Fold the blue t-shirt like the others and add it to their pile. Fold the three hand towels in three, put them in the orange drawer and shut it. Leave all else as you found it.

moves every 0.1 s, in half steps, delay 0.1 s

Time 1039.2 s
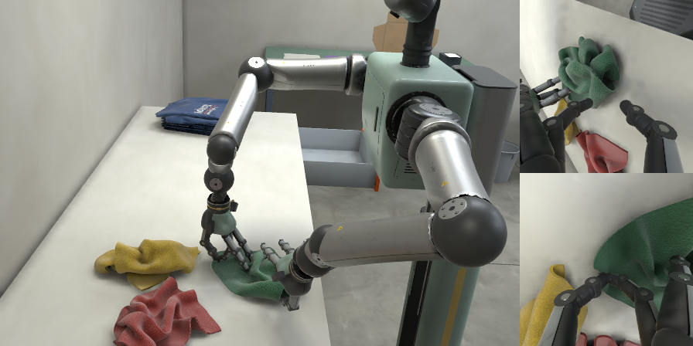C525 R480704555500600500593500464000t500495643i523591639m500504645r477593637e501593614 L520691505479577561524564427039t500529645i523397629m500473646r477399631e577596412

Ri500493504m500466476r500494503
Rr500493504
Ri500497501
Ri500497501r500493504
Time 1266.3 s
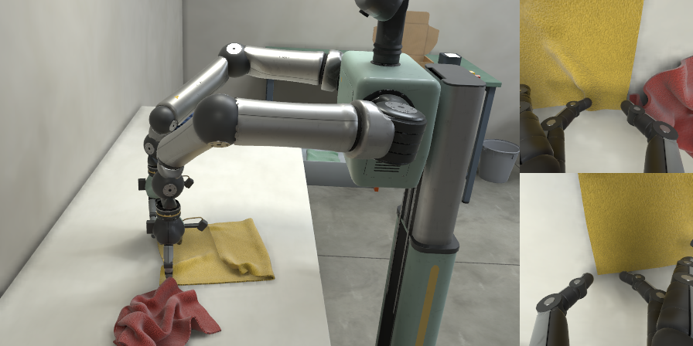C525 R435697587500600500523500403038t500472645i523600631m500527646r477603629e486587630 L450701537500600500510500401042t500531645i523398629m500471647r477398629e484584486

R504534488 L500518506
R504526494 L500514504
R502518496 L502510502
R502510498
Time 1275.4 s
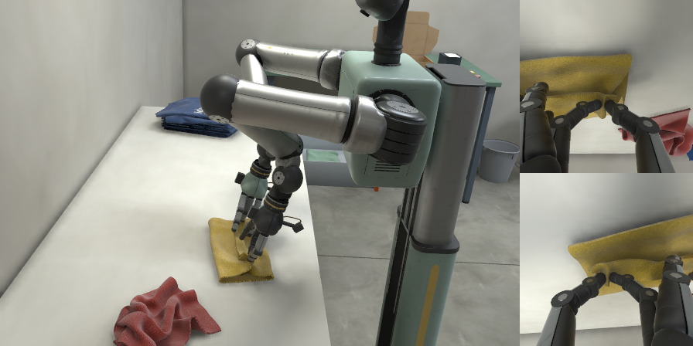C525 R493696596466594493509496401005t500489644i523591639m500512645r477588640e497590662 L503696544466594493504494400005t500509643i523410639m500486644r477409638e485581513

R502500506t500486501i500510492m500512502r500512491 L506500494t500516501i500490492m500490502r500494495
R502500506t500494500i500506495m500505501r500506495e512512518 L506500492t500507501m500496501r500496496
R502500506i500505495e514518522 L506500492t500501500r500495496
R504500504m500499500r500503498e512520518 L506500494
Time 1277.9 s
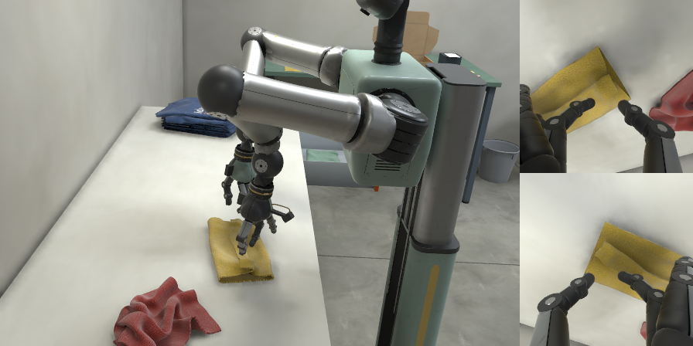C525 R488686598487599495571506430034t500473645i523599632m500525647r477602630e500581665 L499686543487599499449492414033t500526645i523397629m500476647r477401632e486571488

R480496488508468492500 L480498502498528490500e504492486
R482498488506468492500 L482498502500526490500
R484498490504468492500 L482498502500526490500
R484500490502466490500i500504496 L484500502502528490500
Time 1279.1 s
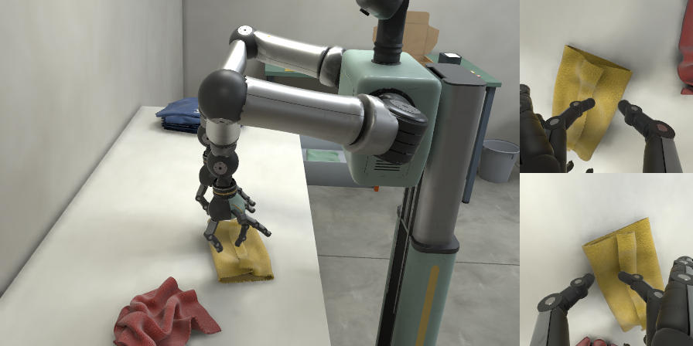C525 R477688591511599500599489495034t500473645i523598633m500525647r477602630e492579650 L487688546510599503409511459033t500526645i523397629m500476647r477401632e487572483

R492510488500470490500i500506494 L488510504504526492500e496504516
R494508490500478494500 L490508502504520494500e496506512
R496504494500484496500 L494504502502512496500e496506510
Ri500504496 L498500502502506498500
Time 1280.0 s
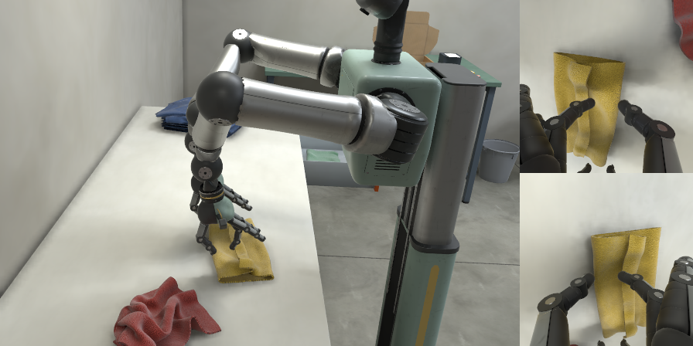C525 R474691589518598503596482520034t500473645i523598633m500525647r477602630e489579642 L484691547518598504404519480033t500526645i523397629m500476647r477401632e486573486

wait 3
R502506498i500504496 L500504500
R502514496 L498512502
R502520494 L498522504
R502524494 L496526504
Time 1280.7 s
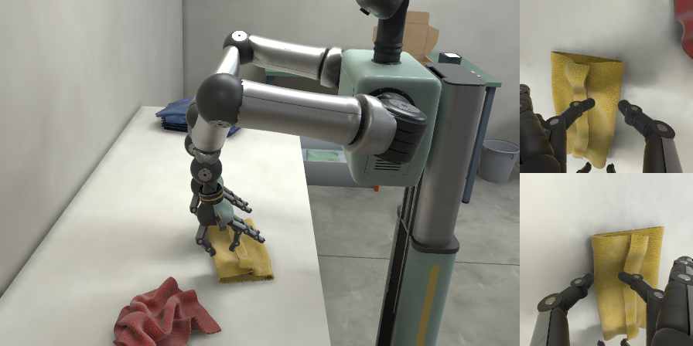C525 R474693588518598503596482520034t500473645i523598633m500525647r477602630e489580641 L483693547519598504404519480033t500526645i523397629m500476647r477401632e486574486

R502526494i500504496 L496528502
R502526496 L500528500
R502526498 L502528498e496536498
R502526500 L502528500e496538496
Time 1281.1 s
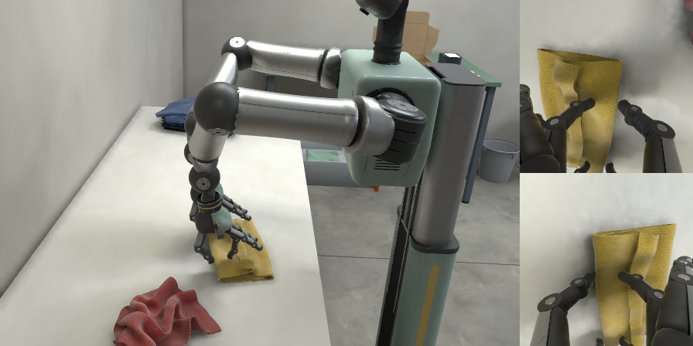C525 R474699587518598503596481520034t500473645i523598633m500525647r477602630e488584639 L482699548519598504404519480033t500526645i523397629m500476647r477401632e484579488

R502522500i500504496 L502522498e498526502
R502518500 L502516500e498514504
L502508500e500512508
L502502500e500506506
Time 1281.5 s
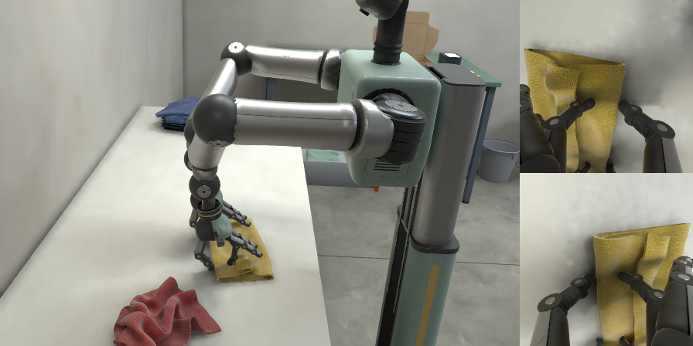C525 R474703587518598503596482520033t500474644i523597634m500525647r477602630e487588638 L482704547519598504404519480033t500526645i523397629m500476647r477401632e484584488

Ri500504496 Le500504502
hold
Lm500499500
hold
Rt500501501i500505495m500498500 Lt500498500m500501500r500496497
R504502502t500504501m500495500 L504502500t500495500m500504500
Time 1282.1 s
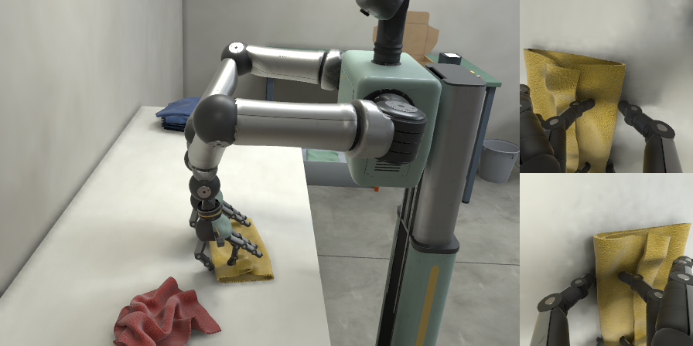C525 R474703587518598503596482520033t500474644i523597634m500525647r477602630e487588638 L482704547519598504404519480033t500526645i523397629m500476646r477401632e484585488

R506504502
R508504502t500505500m500495500 L506502502t500495500m500504500
R508504502t500505500m500494500 L506502502t500495500m500504500
R508504502t500505500m500494500 L506502502t500495500m500504500
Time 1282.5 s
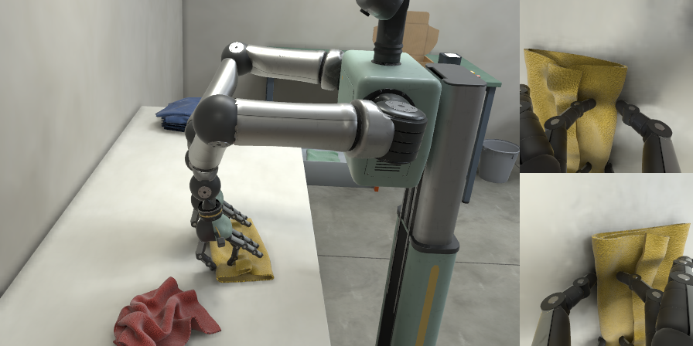C525 R474703587518598503596482520027t500478645i523597634m500522647r477602630e488588639 L483704548519598504404519480027t500522645i523397629m500478646r477398630e484585488

R508504502t500505500m500494500 L506502500t500495500m500504500
R508504502t500505500m500494499 L506502500t500495500
R508504502t500505500m500493499 L506502502t500495500m500504501
R506504502t500505500 L506504502t500495500
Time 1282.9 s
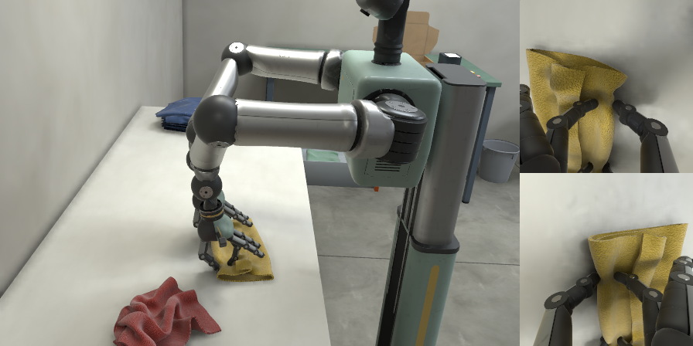C525 R476704587518598503596482520018t500482645i523598634m500518647r477602630e488588639 L484704548519598504404519480019t500517645i523397629m500481646r477397629e484585488

R506504502t500505500m500499500 L506504502t500495500m500503501
R506506502t500505500 L506504500t500495500m500504501
R508506502t500506500 L506504500t500494500
R508506502502498500500t500510496i500504497m500485495r500499500 Lt500494499m500499500
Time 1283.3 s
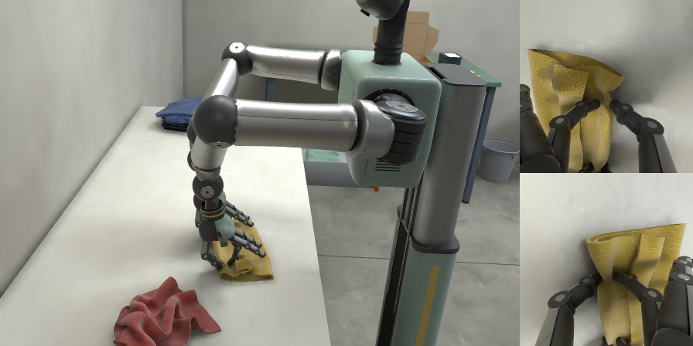C525 R476704587518598503596482520014t500485645i523598634m500516647r477602630e488588639 L485704548519598504404519480012t500514645i523397629m500484646r477397629e484585488

Rt500519490i500501499m500470486r500497503 L504506500t500493497i500501501m500507498
Rt500526484i500497502m500460476r500494505 L504506500t500483492i500505504m500523490r500504503
Rt500525485i500493505r500494505 Lt500475486i500506505m500536481r500506505
Ri500494505m500464478r500493505 Lt500474484i500506505m500538477r500506505
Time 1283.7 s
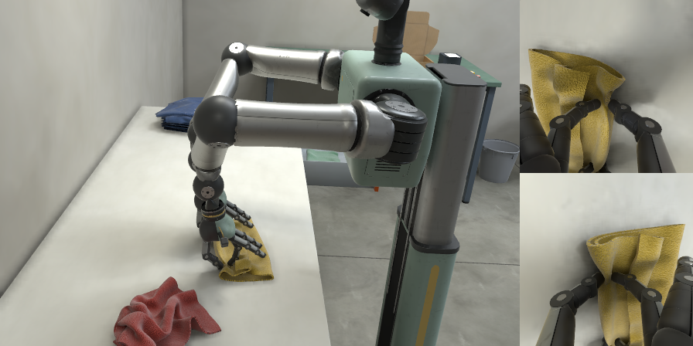C525 R477704588518598504596481521006t500489644i523597634m500513645r477597634e488588639 L485704548519598504404519480005t500510645i523400631m500487645r477400631e484585488

Ri500493505m500465479r500494504 Li500506505m500535478r500506505
Ri500493504r500496503 Li500506505m500534479r500506505
Rr500495503 Lt500476486i500507505r500507505
Ri500494503r500495503 L504504500498500500500i500507504r500507505
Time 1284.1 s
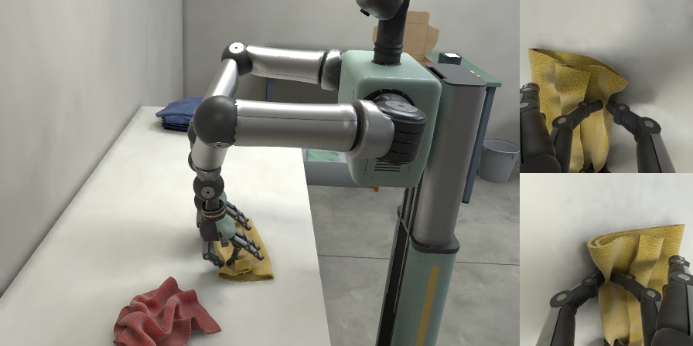C525 R477704588518598504596481521006t500489644i523588640m500512644r477591639e488588639 L485704548519598504404519480002t500508644i523406637m500489644r477406636e484585488

Ri500493504r500497502 Li500507504
Ri500493504r500497502 Li500507504r500505503
Ri500493503r500497502 Li500507504r500503502
Ri500496502r500499501 Li500507504
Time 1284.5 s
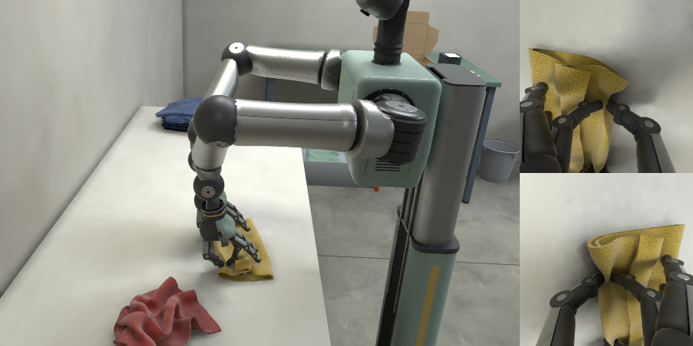C525 R477704588518598504596481521006t500489644i523582643m500512644r477587641e488588639 L485704548519598504404519480002t500508644i523414641m500489644r477412641e484585489

Lr500502501
Rr500502499 Li500504501r500501500
Ri500499500r500503498
Li500502500r500501500
Lr500503502
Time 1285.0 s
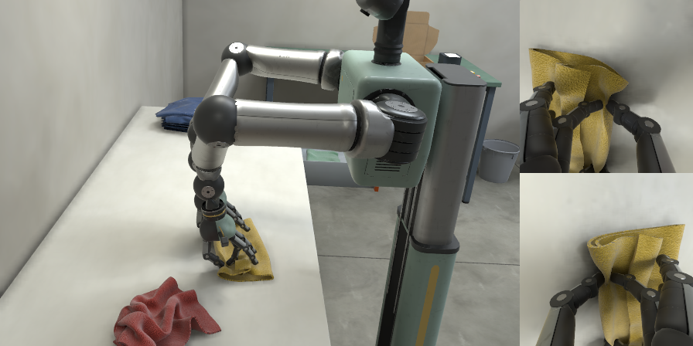C525 R477704588518598504596481521006t500489644i523578645m500512644r477587641e488588639 L485704548519598504404519480002t500508644i523422645m500489644r477415642e484585489

Lr500504502
R504502502 L504500498500500502500r500504502
R506496502498502504500 L506494498500500504500r500502501
R508486504498502506500 L508486500498502506500r500502500
R510476504498502510500 L510474500496502510500r500502500
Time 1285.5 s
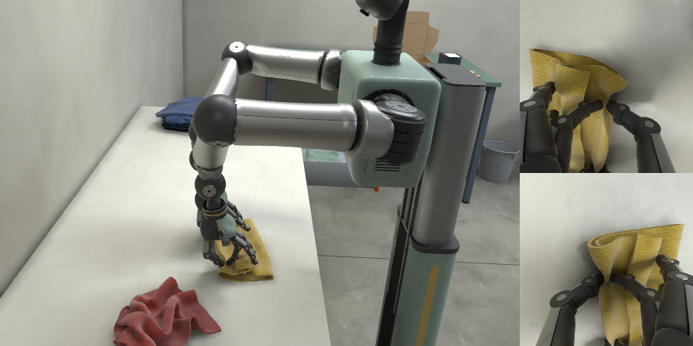C525 R477703588517599503597483520005t500489644i523577645m500512644r477587642e488588640 L485703548517598504404517480002t500508644i523423645m500489644r477419644e484585488

R510466504498502514500 L510464500496502514500
R508458502496502516500m500466480e510466524 L510456500496504516500r500501501
R506454500496504516500 L508452500496504518500
R504452500498504518500 L504450498496504518500
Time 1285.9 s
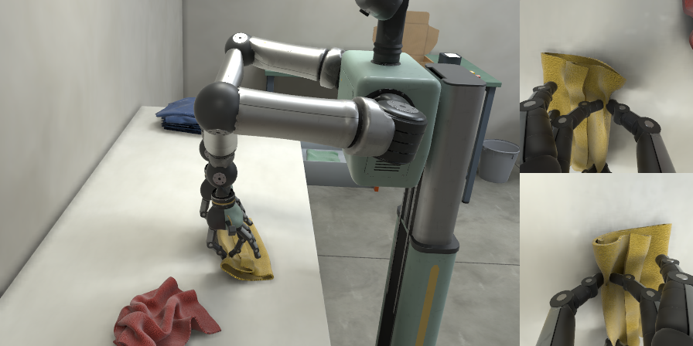C525 R478694588505600500598495518005t500489644i523577645m500511644r477587642e491580647 L487694548504600501402504482002t500509644i523423645m500489644r477421645e485576488

R502454498498504518500 L500452496496506518500
R500454494498506516500 L492452492498506518500
R496454490498508516500 L486450488498508516500
R492452486498508516500 L480450484496508516500m500533480
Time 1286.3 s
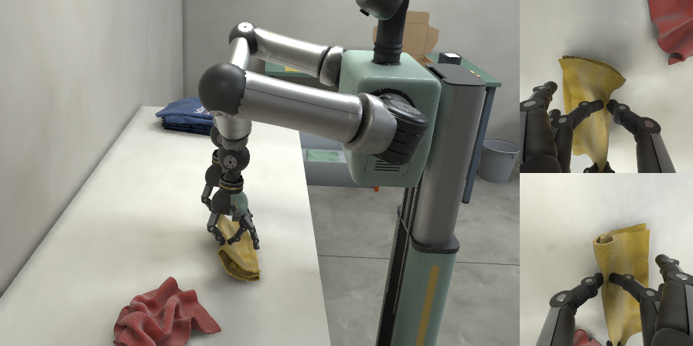C525 R478684587492600499599508514004t500489644i523577645m500511644r477587642e493574650 L485684547492600499401491487002t500509644i523423645m500489644r477422645e487568487

R490454484498508516500 L474450482496508516500e514458490
R488454482498508516500 L470452482498508516500e516460486
R486454484498510516500 L468452483498508516500e518462484
R484452486498510516500 L472454482498508516500e518466484
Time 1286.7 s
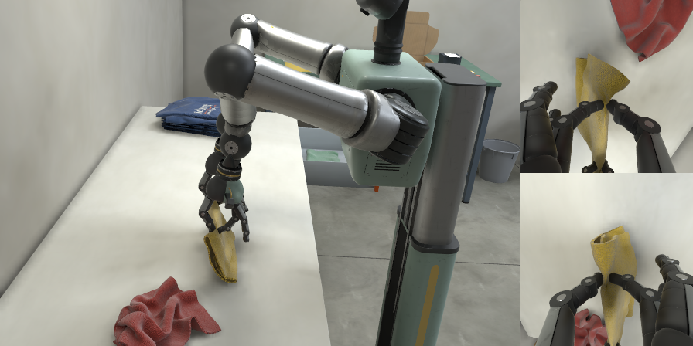C525 R474674584480598499598520507004t500489644i523577645m500510644r477587642e494568649 L477673543480598499402479493002t500509644i523423645m500490644r477422645e491559484

R482454488498508516500 L472456484498508514500e516472482
R482454488500508514500 L470456488498508514500e516474480
R482458490500508512500 L472460490500506512500e516478482
R482462490500506510500 L474466490500506510500e514480484
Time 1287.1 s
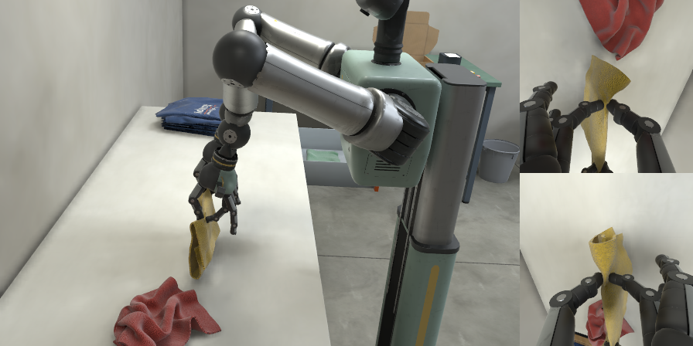C525 R470665582470595499595530501004t500488644i523577645m500510643r477587642e495562646 L470664540470595499405470499002t500509644i523423645m500490644r477422645e494552480

R484468492500504510500 L478472494500504508500
R488476494500504508500 L484480496500502506500
R494486498 L492486498500502504500
hold
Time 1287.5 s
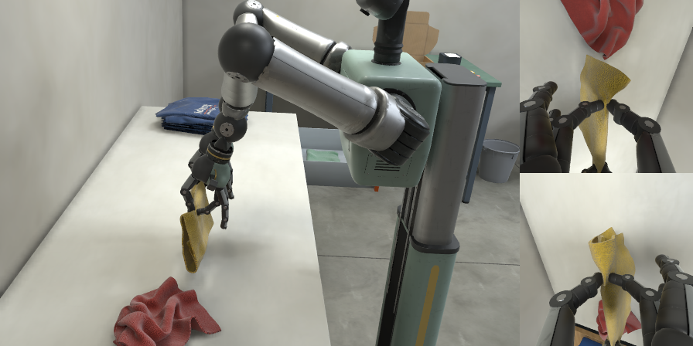C525 R467660580466594500594534499004t500488644i523577645m500510643r477587642e495559645 L467660539466594500406466501002t500509644i523423645m500490644r477422645e496550479

hold
R502498500 L502500500
hold
hold
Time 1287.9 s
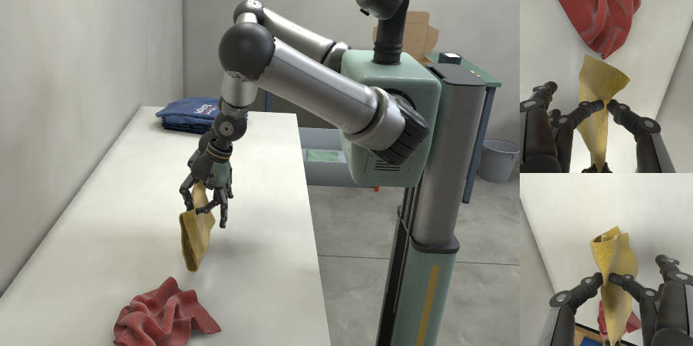C525 R466660580466594500594534499004t500488644i523577645m500510643r477587642e496559645 L466660539466594500406466501002t500509644i523423645m500490644r477422645e496550478

hold
hold
hold
hold
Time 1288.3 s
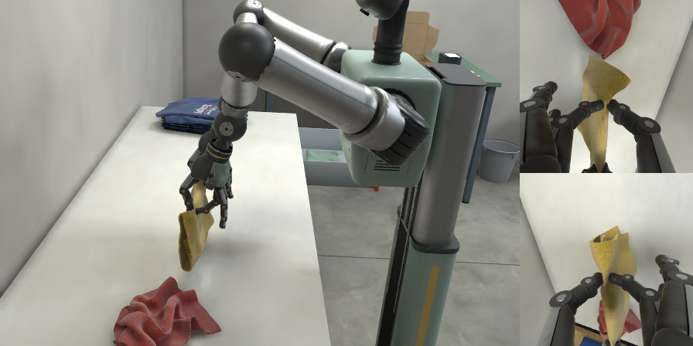C525 R466660580466594500594534499004t500488644i523577645m500510643r477587642e496559645 L466660539466594500406466501002t500509644i523423645m500490644r477422645e496550478

hold
hold
hold
hold
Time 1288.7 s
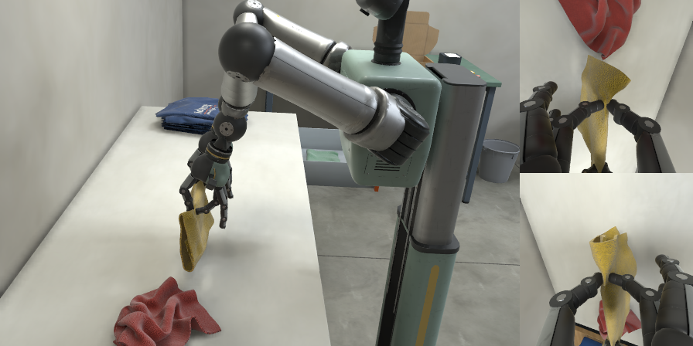C525 R466660580466594500594534499004t500488644i523577645m500510643r477587642e496559645 L466660539466594500406466501002t500509644i523423645m500490644r477422645e496550478

hold
hold
hold
hold
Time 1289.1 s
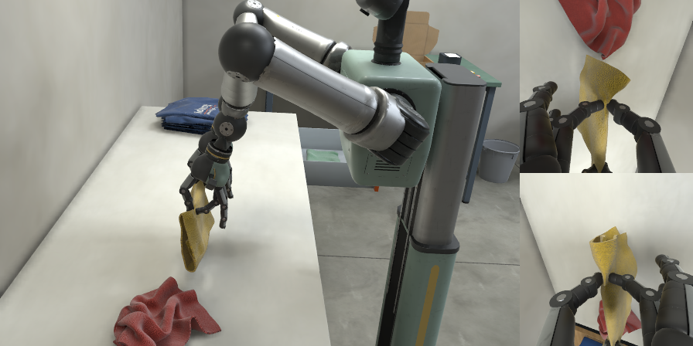C525 R466660580466594500594534499004t500488644i523577645m500510643r477587642e496559645 L466660539466594500406466501002t500509644i523423645m500490644r477422645e496550478

hold
hold
hold
hold
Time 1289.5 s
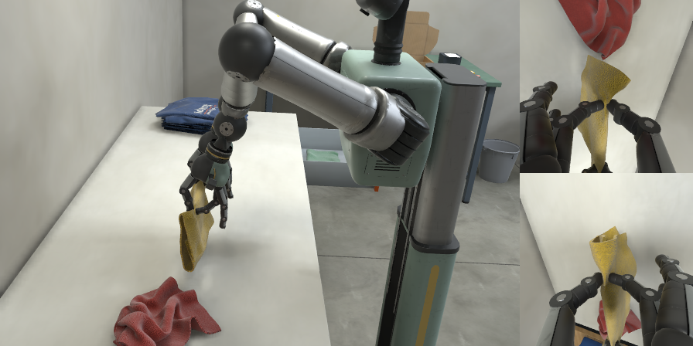C525 R466660580466594500594534499004t500488644i523577645m500510643r477587642e496559645 L466660539466594500406466501002t500509644i523423645m500490644r477422645e496550478

B499499500
B498496500
B496492500
B494487500
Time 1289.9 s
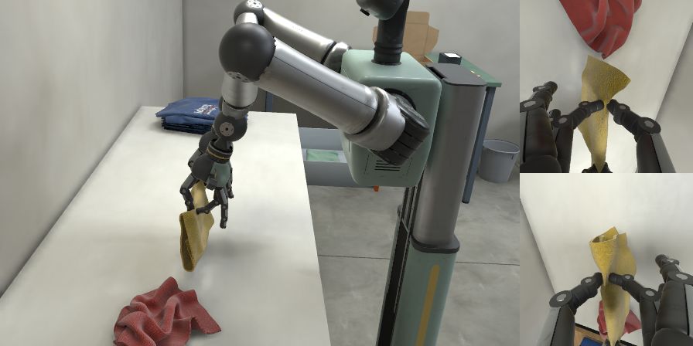C525 R467660582466594501594534499004t500488644i523577645m500510643r477587642e496559646 L467660541466594501406466501002t500509644i523423645m500490644r477422645e497550480

B492483500
B490479500
B488476499
B486472499
